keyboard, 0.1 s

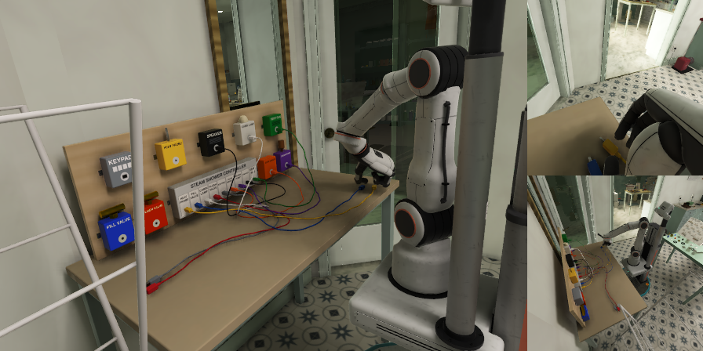R 377 458 1225, -7 91 42, 100 7 1, 16, tips 24 40 155, 24 93 157, 9 62 105, -14 58 93, -30 56 84. Base. Camera 485, -3 30 95, 99 10 0

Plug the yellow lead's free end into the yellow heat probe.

> d2 f4 e1 x2 thumb 0 1 0 index 0 -1 0
